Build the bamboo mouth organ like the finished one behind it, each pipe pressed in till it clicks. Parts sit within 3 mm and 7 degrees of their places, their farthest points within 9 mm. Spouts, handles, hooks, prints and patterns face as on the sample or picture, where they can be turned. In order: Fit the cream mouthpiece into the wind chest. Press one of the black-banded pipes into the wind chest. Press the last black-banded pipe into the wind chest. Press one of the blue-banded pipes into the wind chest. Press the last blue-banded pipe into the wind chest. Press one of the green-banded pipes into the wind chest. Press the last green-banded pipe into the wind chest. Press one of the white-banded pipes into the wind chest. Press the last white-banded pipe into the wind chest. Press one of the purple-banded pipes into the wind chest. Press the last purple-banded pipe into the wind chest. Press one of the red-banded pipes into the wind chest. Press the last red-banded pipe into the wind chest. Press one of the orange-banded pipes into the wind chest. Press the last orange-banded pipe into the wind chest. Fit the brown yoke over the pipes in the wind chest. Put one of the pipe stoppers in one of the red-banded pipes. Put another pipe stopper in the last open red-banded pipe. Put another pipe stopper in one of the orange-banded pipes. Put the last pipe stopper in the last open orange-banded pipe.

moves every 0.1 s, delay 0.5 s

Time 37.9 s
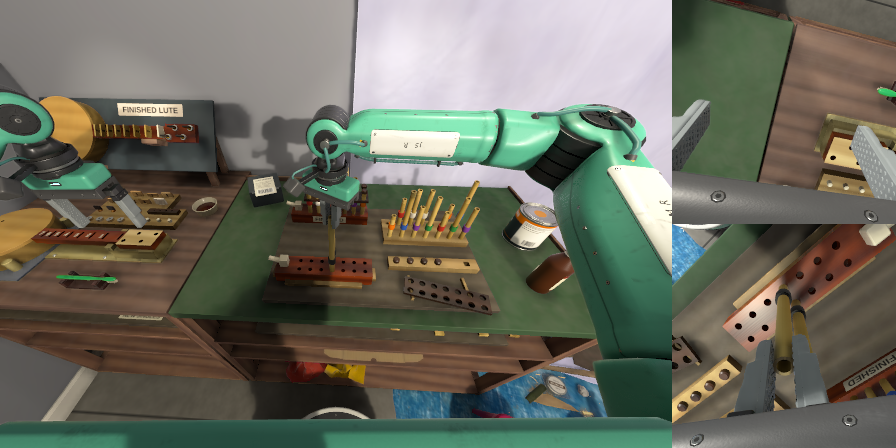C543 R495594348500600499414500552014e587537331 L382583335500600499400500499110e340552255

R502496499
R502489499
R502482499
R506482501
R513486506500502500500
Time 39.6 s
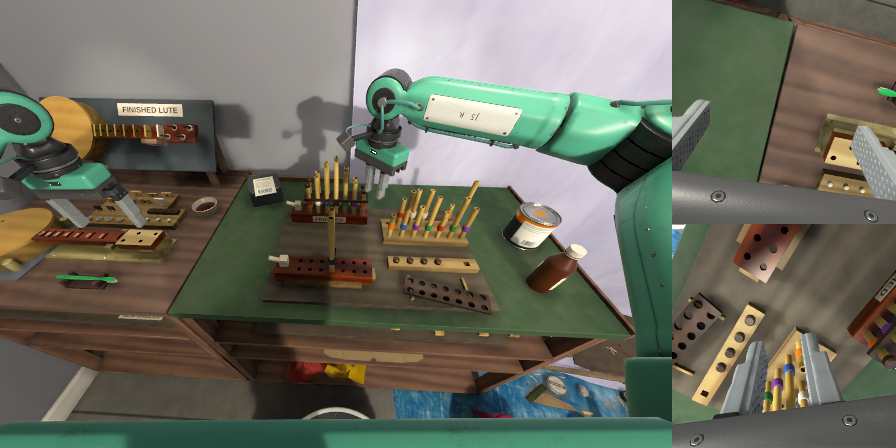C543 R523584367500600500436500577027e606533322 L382583335500600499400500499110e339552256

R535517521500512500500
R526518516501507500500
R515519509501503499500
R507518503e499506502
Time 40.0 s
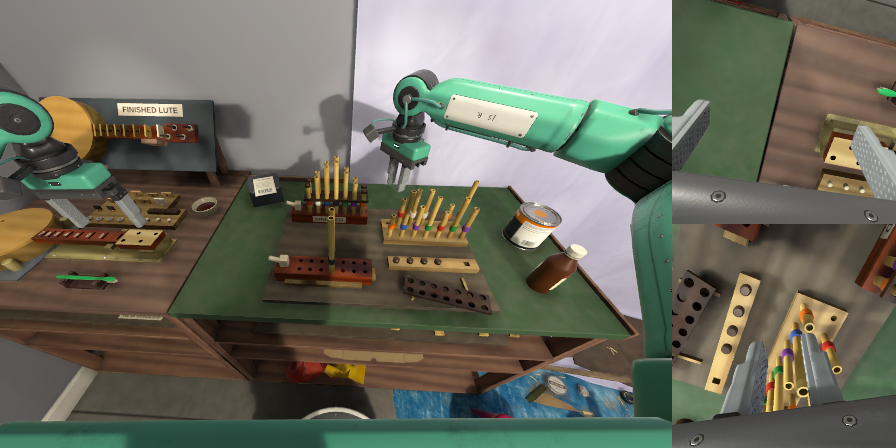C543 R539587377501600500451500587027e612536320 L382583335500600499400500499110e340552255

R502517500500500500500e499504501
R501514499e499505501
R501509499e499505501
Re498503502
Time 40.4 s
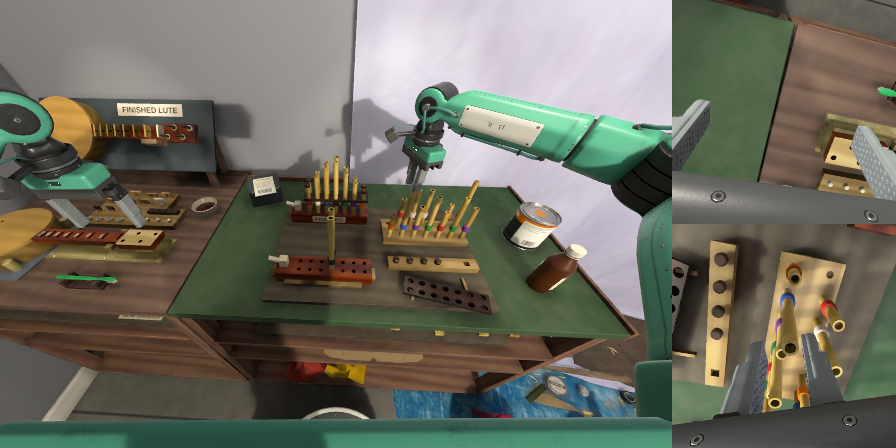C543 R553595387500600500467500594027e616541318 L381583335500600499400500499110e339552255

R501499498
hold
R501499499500500500473
R501499499
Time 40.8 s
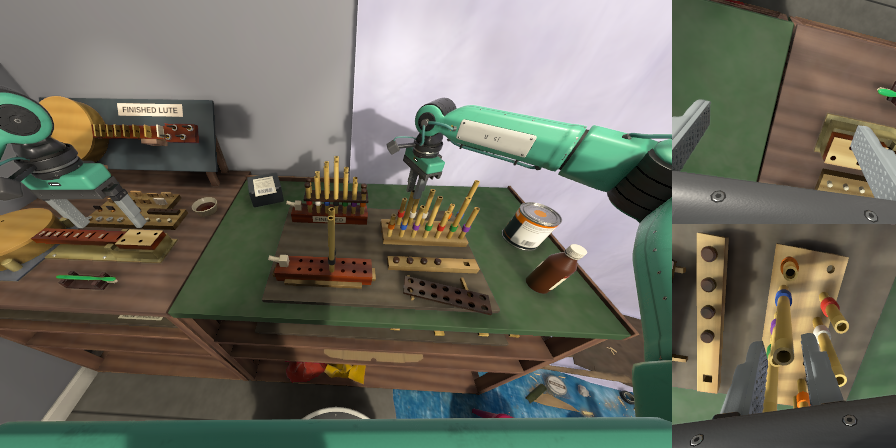C543 R555602388501600500468500595027e617543318 L381583335500600499400500499110e339552255

hold
hold
hold
hold
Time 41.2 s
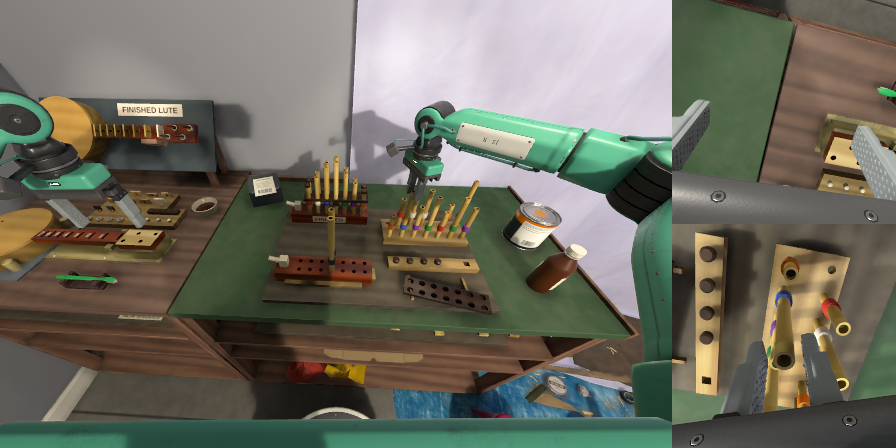C543 R555603388501600500468500595027e617544318 L381583335500600499400500499110e339552255

R501498498
R501490498
R500481498
R498475494
R494474488
R485475481500501500500
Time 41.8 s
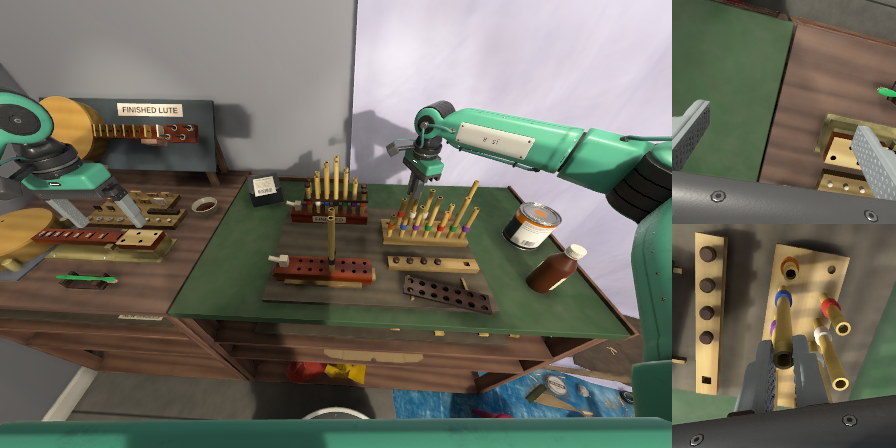C543 R555603388501600500468501595014e617544318 L381583335500600499400500499110e339552255

R476477476500503500500
R465482477500503500500
R456487481500503501500
R450492485500503500500e471491515
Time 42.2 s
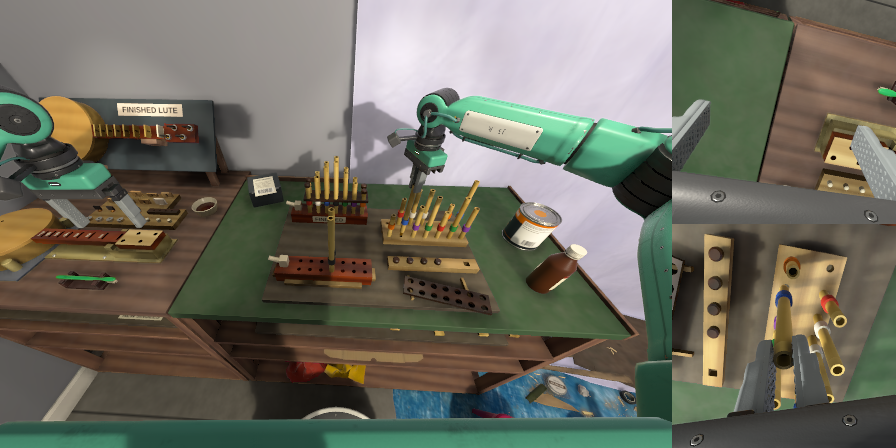C543 R554595386501600500468500595014e617541318 L381583335500600499400500499110e339552255

R448494486500504500500e465491517
R447494486500504500500e464492516
R448494486500504501500e463494515
R449494486500503501500e460494514
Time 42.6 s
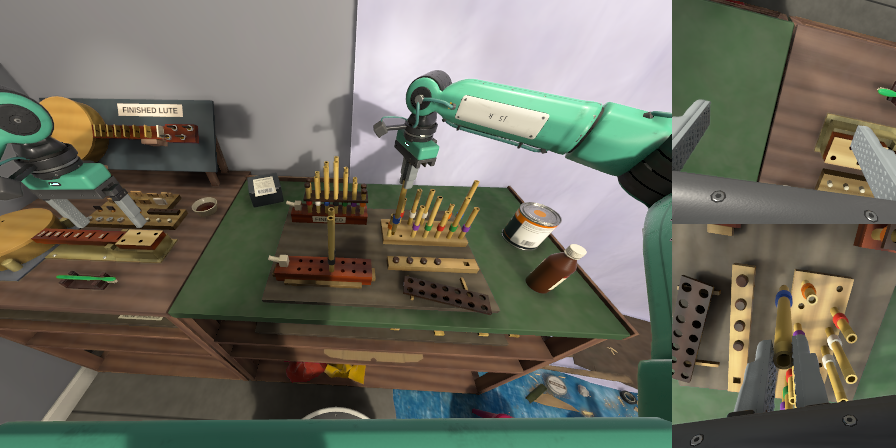C543 R541586378501600500472500596014e615536318 L381583335500600499400500499110e339552256

R449495485500503501500
R451496484500503501500
R456498483500503500500
R466502481500503500500
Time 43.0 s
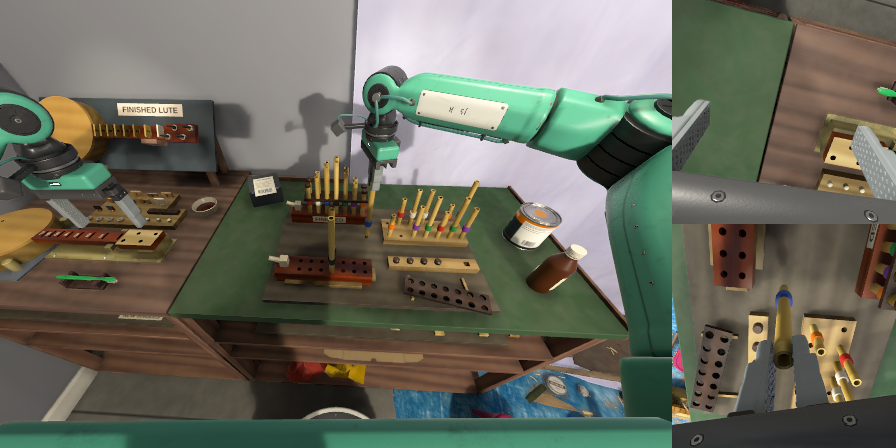C543 R518584371501600500477500597014e601532324 L382583335500600499400500499110e340552255

R477506481
R489513481500502501500
R497519483
R501519490
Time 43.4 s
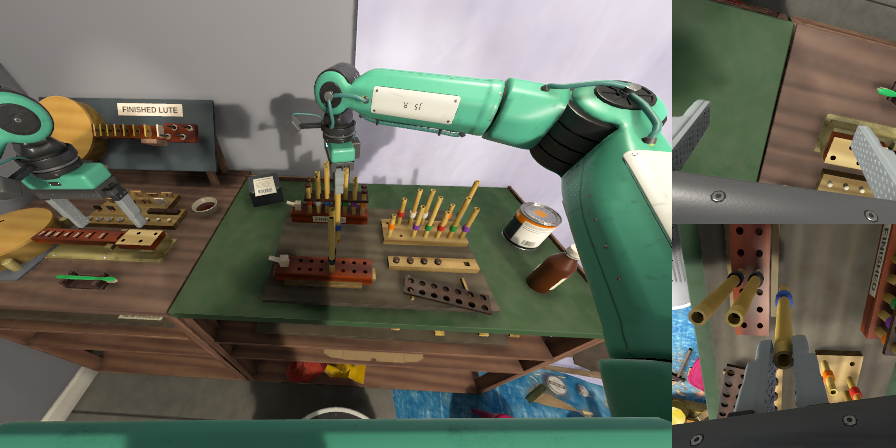C543 R496582365501600500482500598014e585529329 L382583335500600499400500499110e340552255

R501515496
R501509498
hold
hold
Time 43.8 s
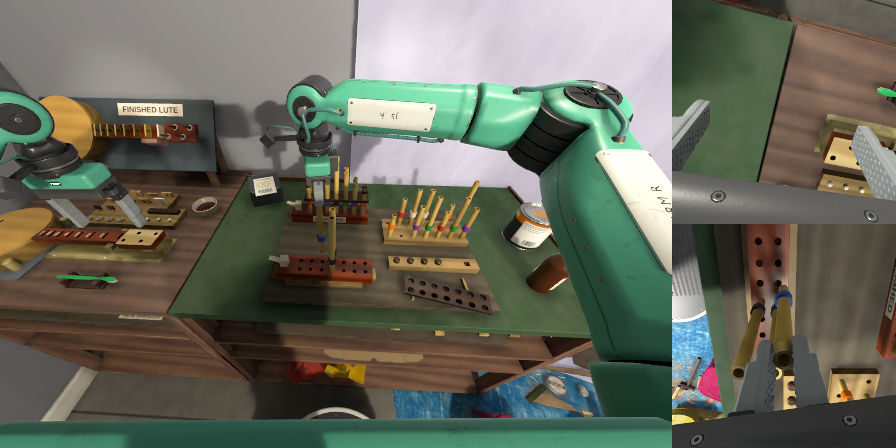C543 R488587357501600500485500599014e577530331 L382583335500600499400500499110e340551256

hold
hold
hold
hold
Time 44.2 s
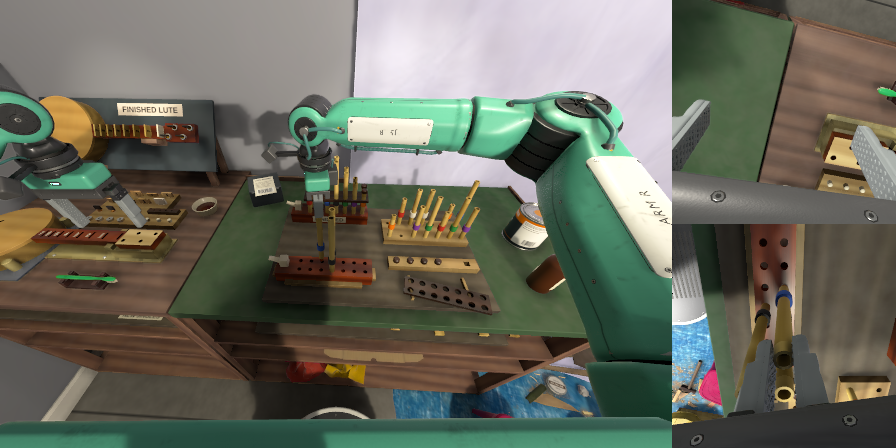C543 R487593356500600500485500599014e578533332 L382583335500600499400500499110e340551255

R502501499
R502502499
R502503499
R501503499
R501504499
R501504499
R501503499
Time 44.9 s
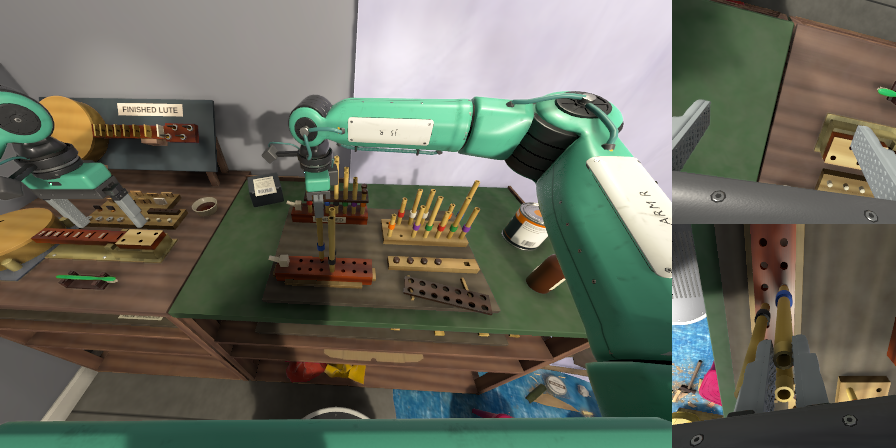C543 R488593356500600500485500599014e578533332 L382583335500600499400500499110e340551256

hold
hold
R501502498501500500500
R501505498
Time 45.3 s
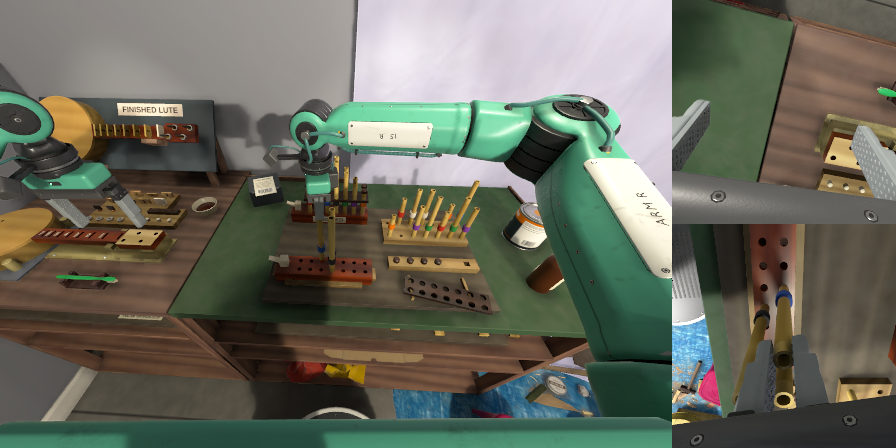C543 R488595356500600500485500599014e578534332 L382583335500600499400500499110e340551256

R501508498
R501511499
R501514499
R501520499
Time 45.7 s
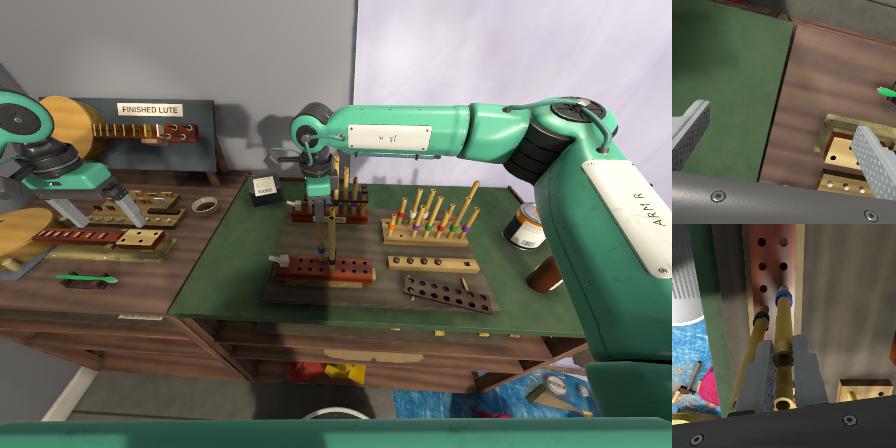C543 R488596356500600500485500599014e578535332 L382583335500600499400500499110e340551256

R502521500
R502518500
R502509499e499500500
R502501499e497497500
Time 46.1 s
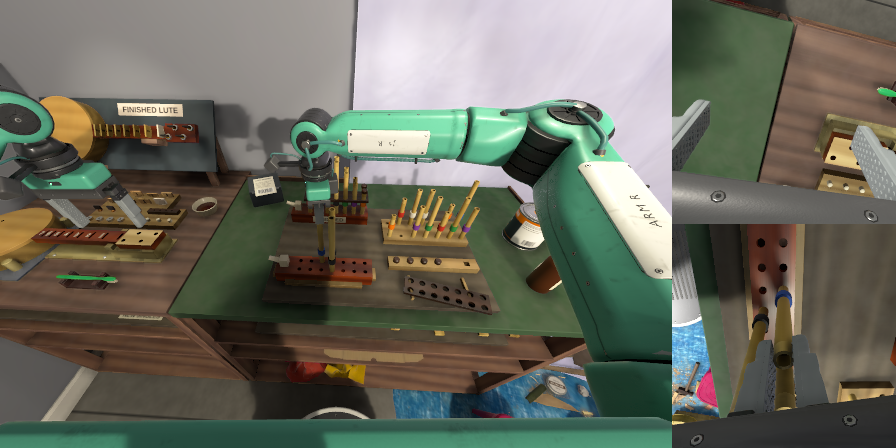C543 R487598356500600501485500599014e578536333 L382583335500600499400500499110e340552256

R502499499
hold
hold
hold
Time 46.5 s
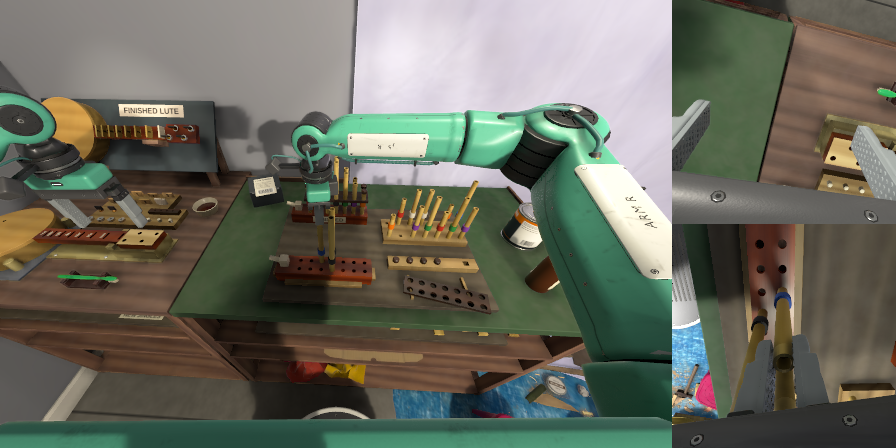C543 R487599357500600501486499599014e578537334 L382583336500600499400500499110e340552257

hold
hold
R501499499500500499513
hold
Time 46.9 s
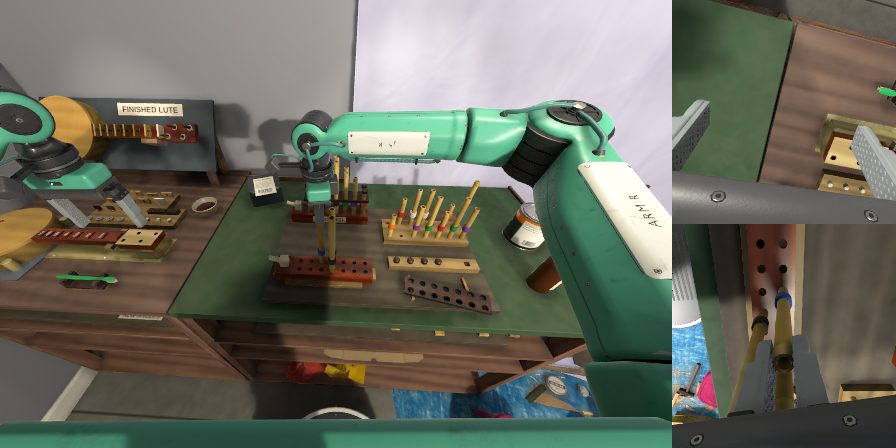C543 R488599356500600500485500599014e578536332 L382583335500600499400500499110e340551256

R501498498
hold
hold
R501498499
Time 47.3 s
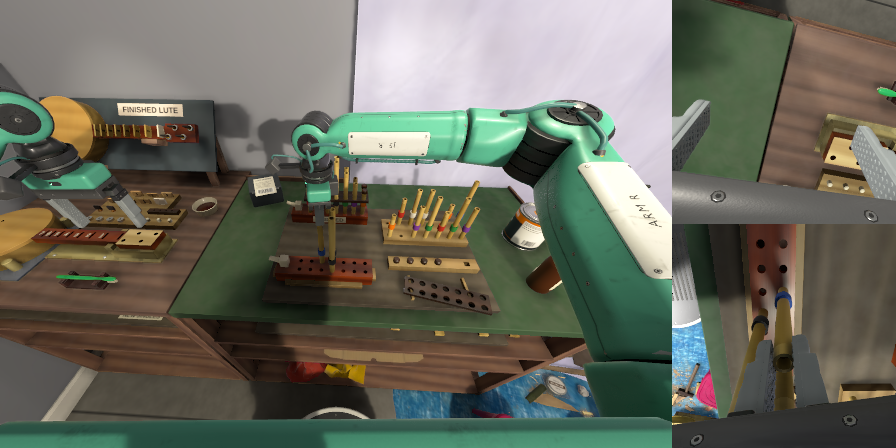C543 R488599356500600500485500599014e578536332 L382583335500600499400500499110e340551256

R501493499
R501485499
R502478499
R503472499
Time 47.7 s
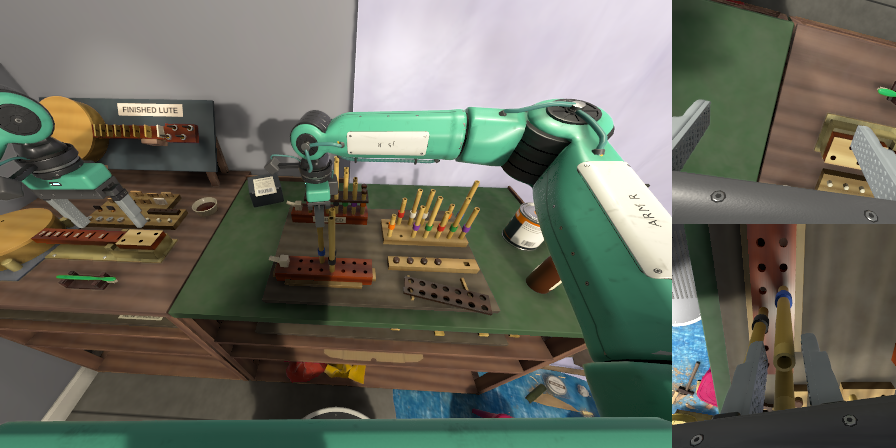C543 R487599356501600500485500599027e578535332 L382583335500600499400500499110e340552256

R505471501
R509475503
R515482507
R524492511
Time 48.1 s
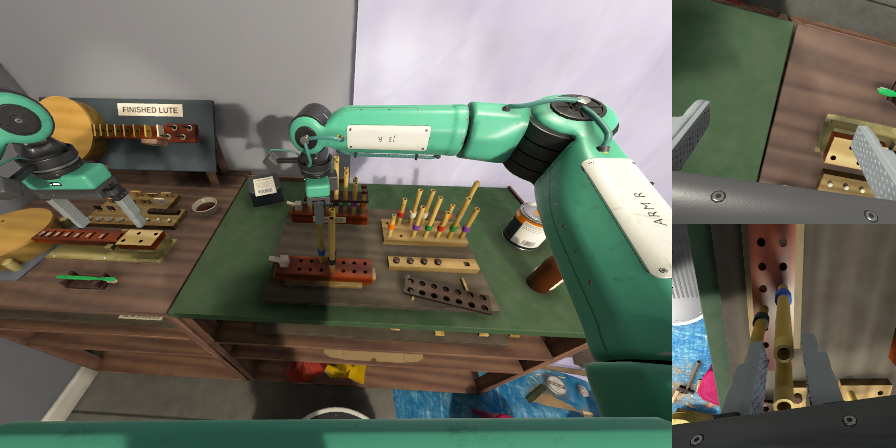C543 R487595356501600500485500599027e577534332 L382583335500600499400500499110e340552255

R533498514
R542502516
R548504517e533505491
R550505517
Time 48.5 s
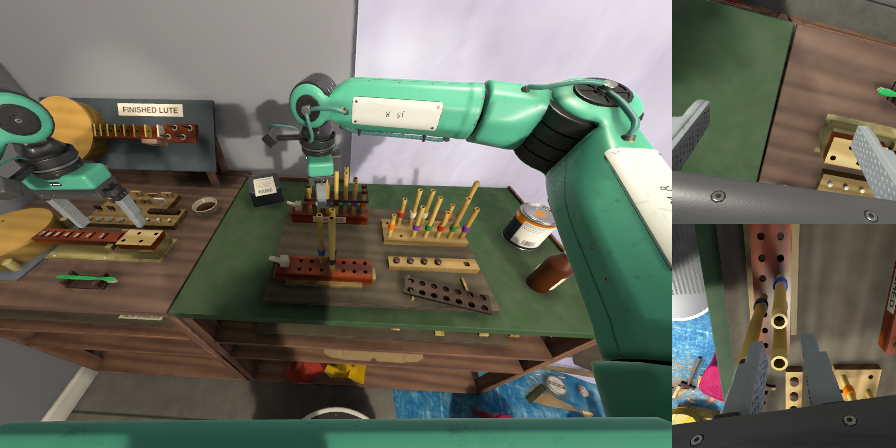C543 R490584357501600500485500599027e579529330 L382583335500600499400500499110e340552256

R550504516
R550504516
R551504516
R551504516
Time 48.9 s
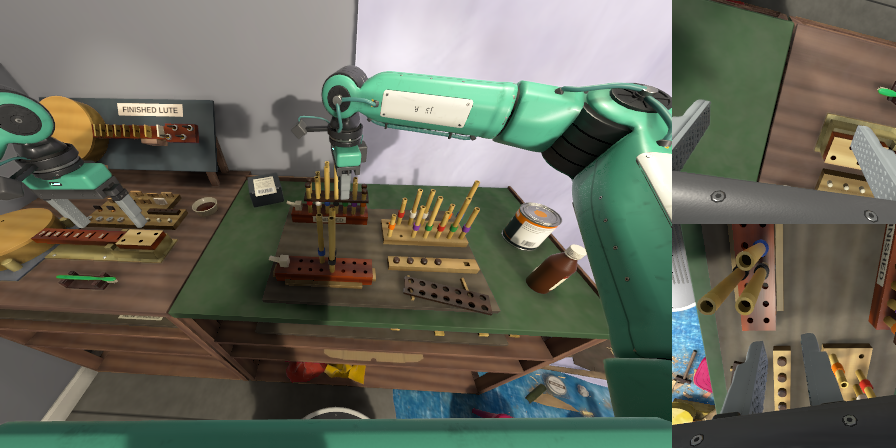C543 R505583364501600500485500599027e589530328 L382583335500600499400500499110e340551256

R551503516e525506487
R550503516e521504488
R550503516e520505488
R549503516
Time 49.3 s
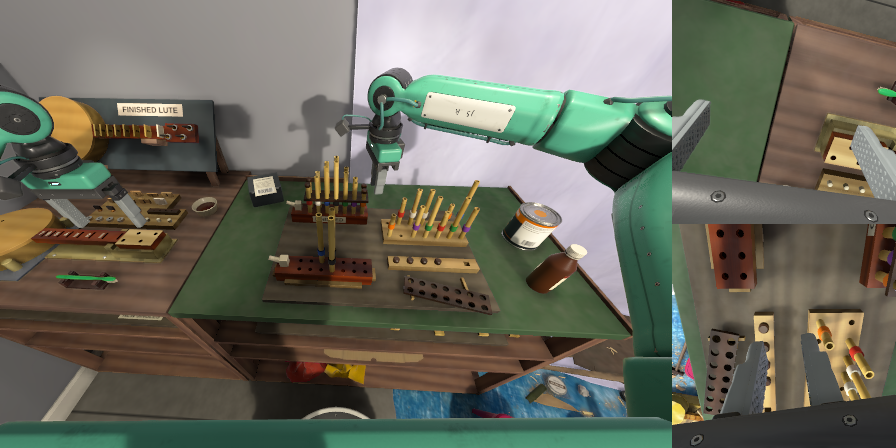C543 R526585372501600500485500599027e604532323 L382583335500600499400500499110e340552255

R550503516
R551504517
R550504516
R550504516
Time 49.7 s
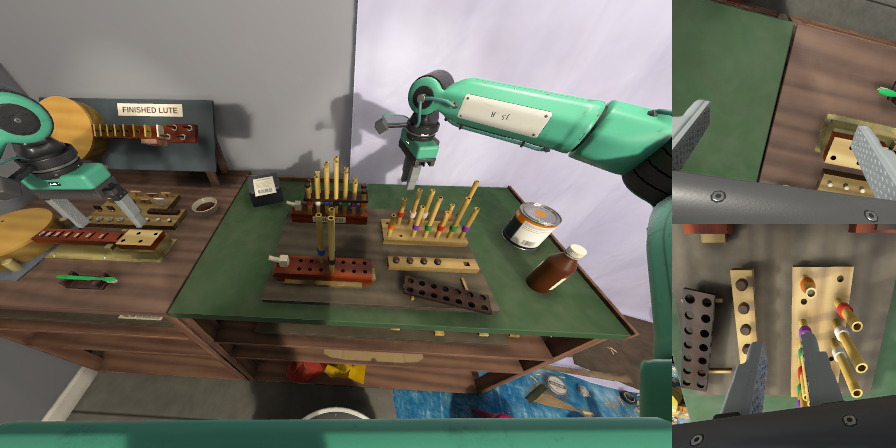C543 R548587380501600500485500599027e615535317 L381583335500600499400500499110e339552255

R550504516
R549505516e504502496
R547507515
R543507514
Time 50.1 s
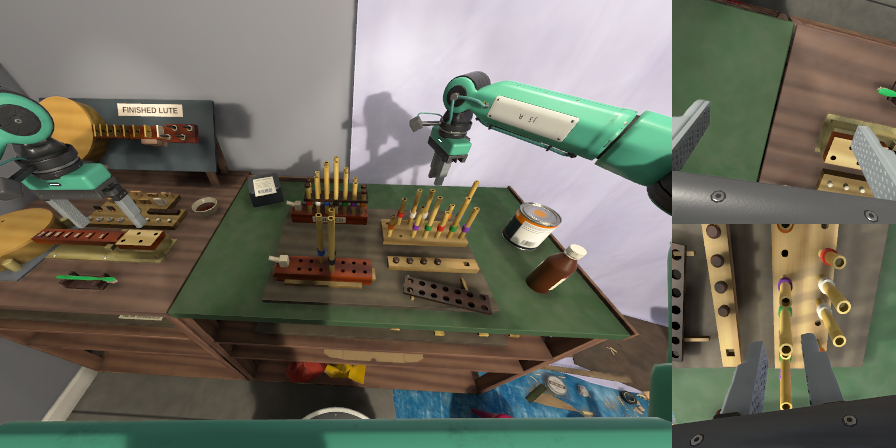C543 R569589388501600500485500599027e623538313 L381583335500600499400500499110e339552255

R536509512
R528510509
R519511506
R509513502
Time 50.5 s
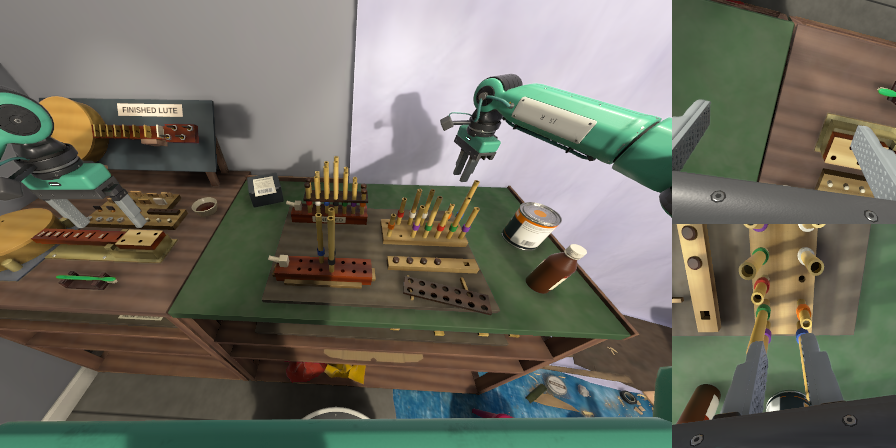C543 R590592396501600500485500599027e627540310 L381583335500600499400500499110e339551255

R503515500
R501515499
R500510499
R500504498
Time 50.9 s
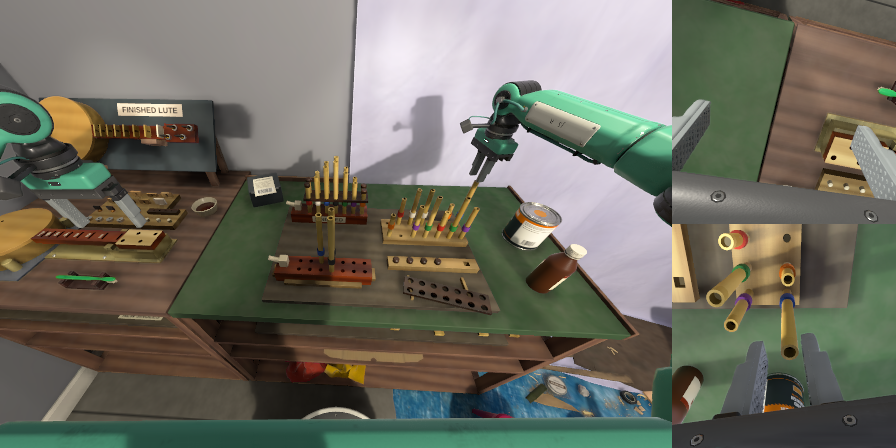C543 R605596401501600500485500599027e627543310 L381583335500600499400500499110e339552255

R500500498
hold
hold
hold
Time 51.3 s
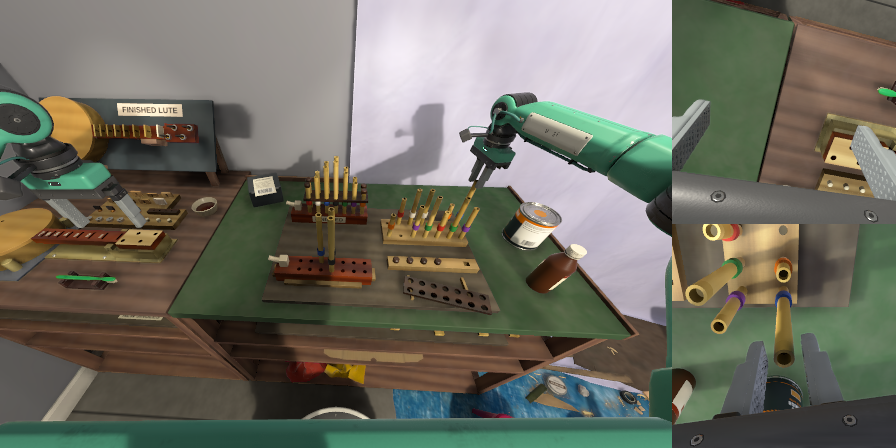C543 R606602402501600500485500599027e627546310 L381583335500600499400500499110e339552255

hold
R500500499
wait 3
R500499499500500500473
hold
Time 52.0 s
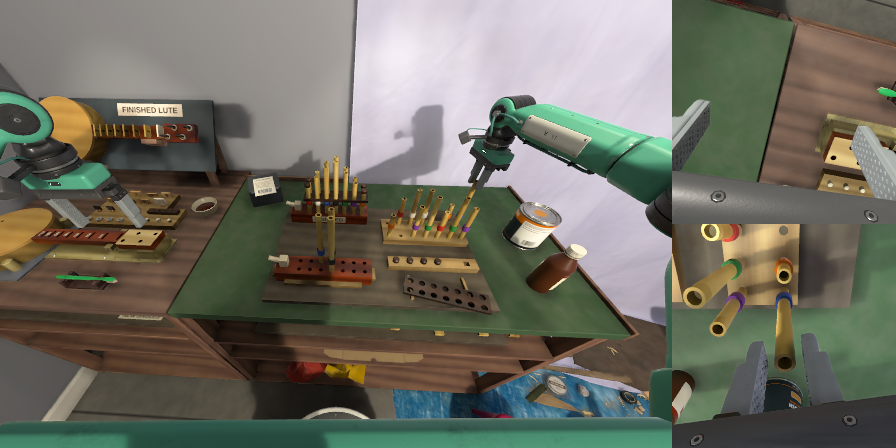C543 R606603402501600500485500599027e628546310 L381583335500600499400500499110e339552255

hold
hold
hold
hold
R500494498
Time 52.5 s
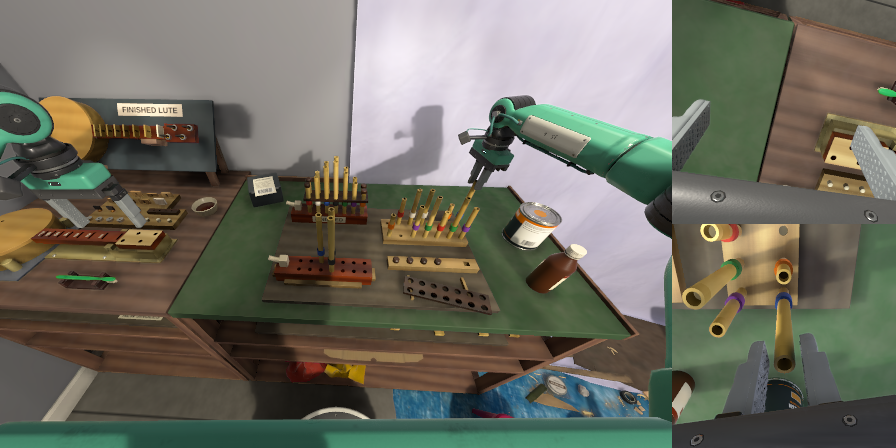C543 R606603402501600500485500599015e627546310 L381583335500600499400500499110e339552255

R500486498
R500476498
R500470499
R499462499500499500500
R497455499500497500500
R493452499500495500500
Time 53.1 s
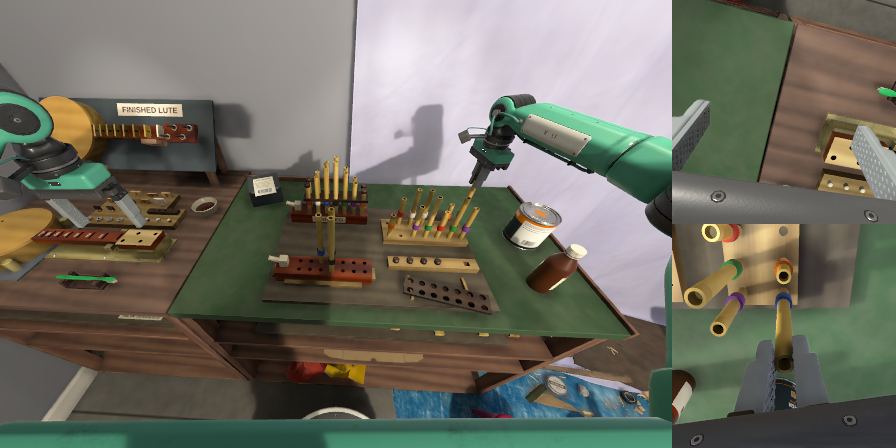C543 R606602402501600500485500599014e627546310 L381583335500600499400500499110e339552255

R489457499500495500500
R484467495500496500500
R479476488500496500500
R474482479500496500500e504490493
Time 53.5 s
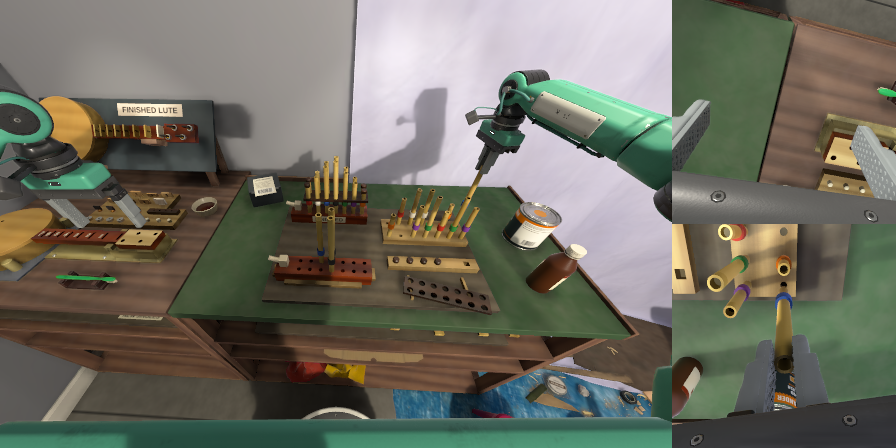C543 R606588402501600500484500599014e626541311 L381583335500600499400500499110e339552255

R469487469500495500500e510492488
R466491463500494501500e512495487
R463495461500494501500
R462497462500495501500
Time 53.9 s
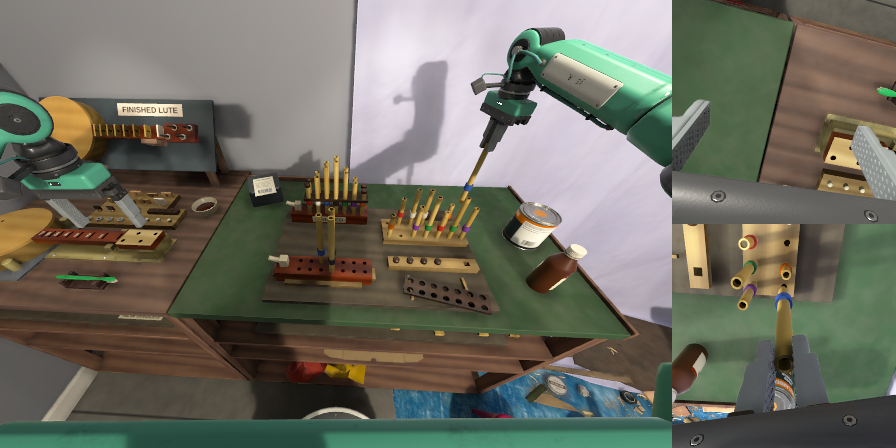C543 R600571401501600500478500597014e623534312 L381583335500600499400500499110e339552255

R460500464499494500500
R458501466499494500500
R456502467499495500500
R456502468500495501500
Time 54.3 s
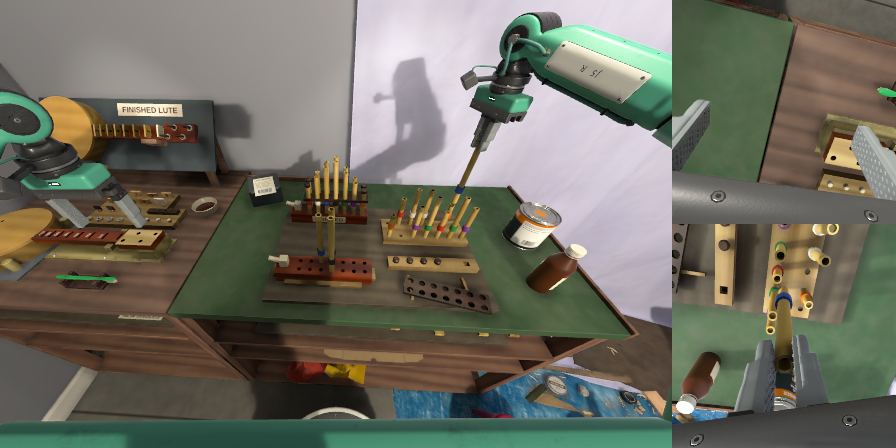C543 R586566388501600501470500595014e627530307 L381583335500600499400500499110e339552255

R455503470500494501500e490495508
R455504471499494501500e485493511
R454504472499494500500
R454504474500494500500
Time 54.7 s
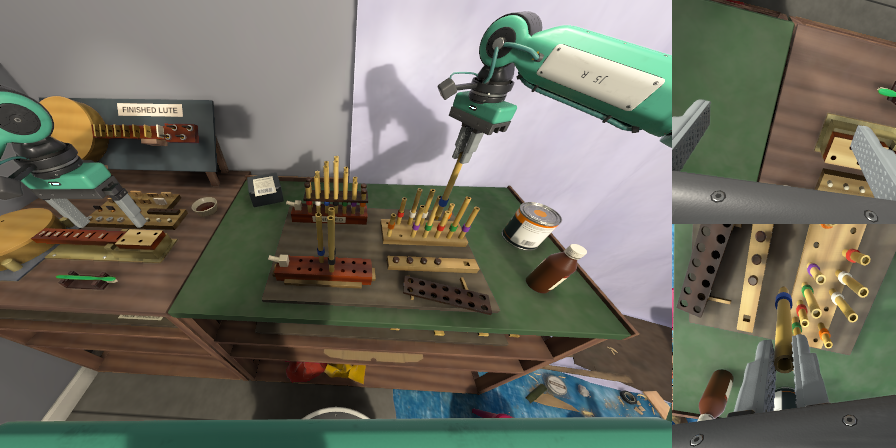C543 R568566373502600501462500592014e629530304 L381583335500600499400500499110e339551256

R453505475500494501500
R453506476500494501500
R453506476500495500500e470493518
R453506477500495500500e467492518
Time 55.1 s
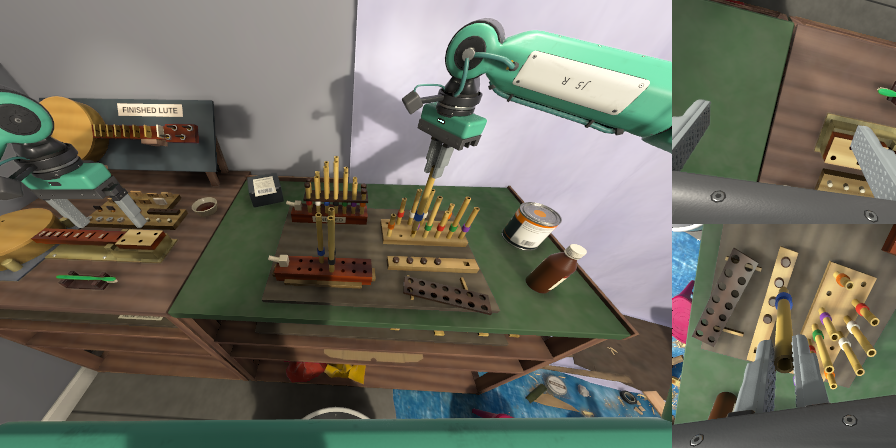C543 R549568360501600500454500589014e625527307 L381583335500600499400500499110e339551256

R452506479500494501500e464494518
R452508482500494501500
R452509485500494501500
R453511490500495501500
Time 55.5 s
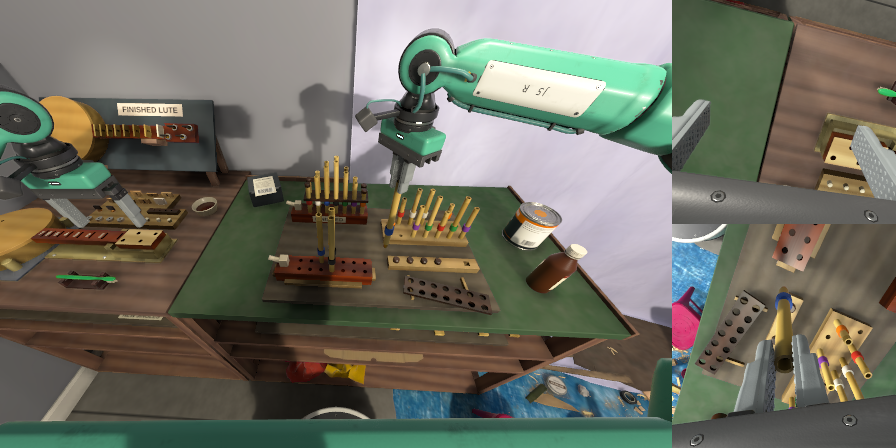C543 R528570349501600501446500584014e616525314 L381583335500600499400500499110e339551256

R458513496500495500500
R467515503500496500500
R477517511500496501500
R487520517500497501500e482512508
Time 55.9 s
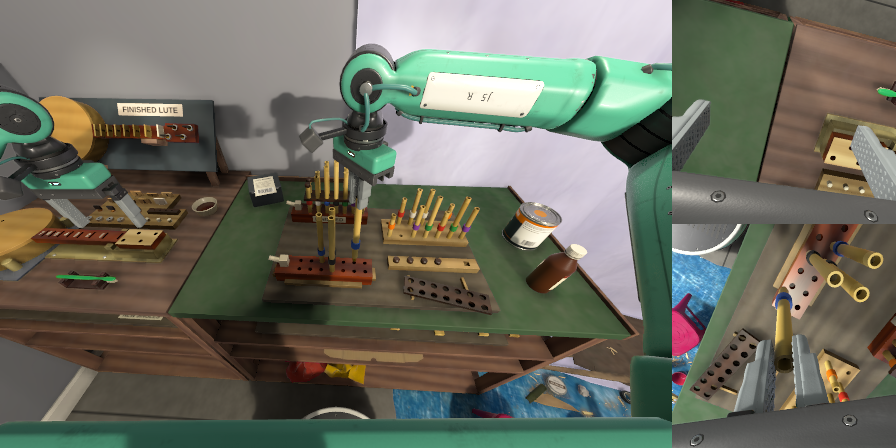C543 R507574341501600501439500579014e600522322 L382583335500600499400500499110e340552256

R495523518501497500500e490512506
R500523514e495513505
R501519507
R501511501
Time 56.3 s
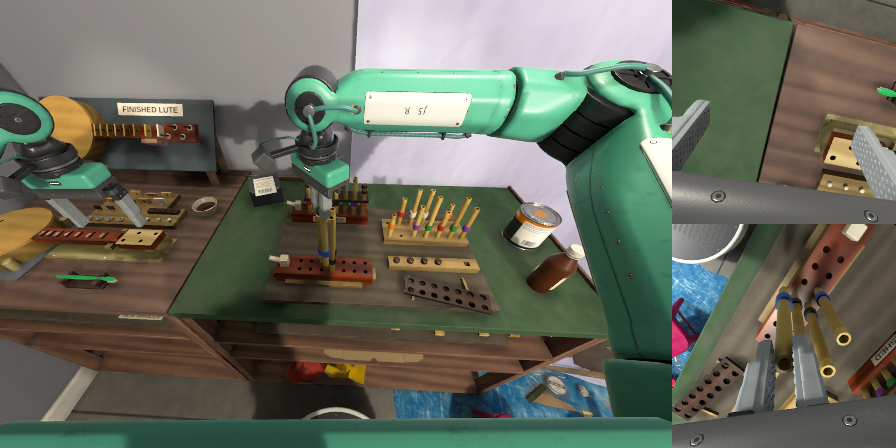C543 R489580340501600500434501575014e583524328 L382583335500600499400500499110e340551256

R501504499
hold
hold
hold
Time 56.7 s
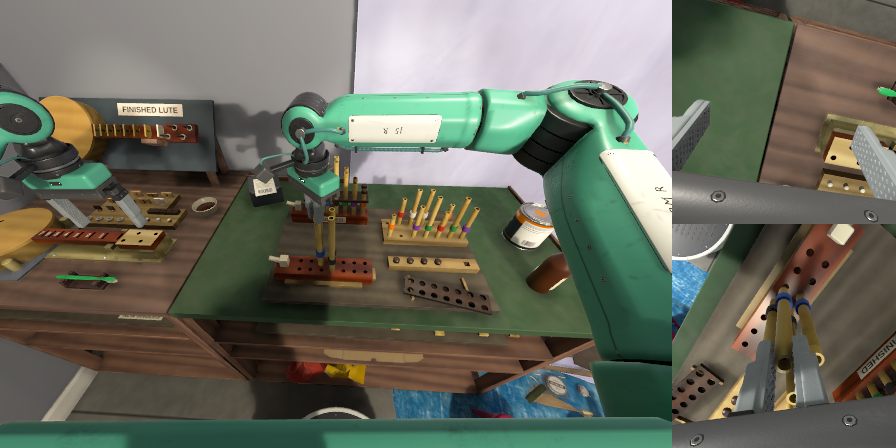C543 R487590347501600501431500572014e578530331 L382583335500600499400500499110e340551256

hold
hold
R502499499
hold
R502499498
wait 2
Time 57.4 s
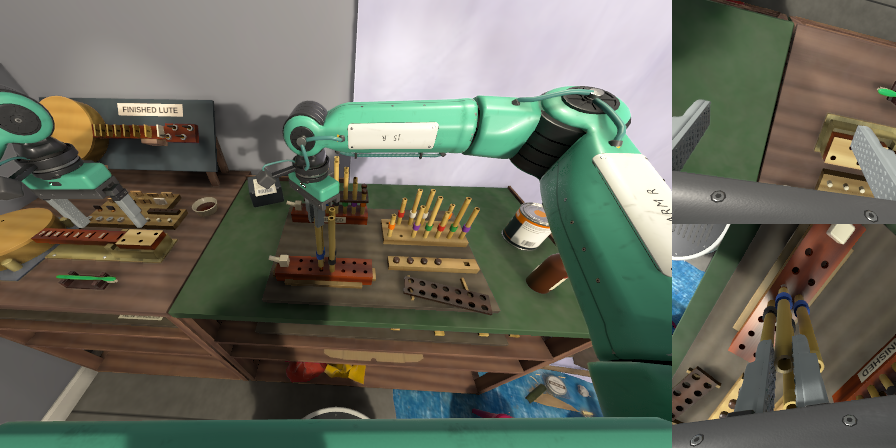C543 R487592348501600501431500572014e578531331 L382583335500600499400500499110e340551256

hold
R500500499
R500502498
R500503498
R501503499
R501504499
R502505499
R502504498
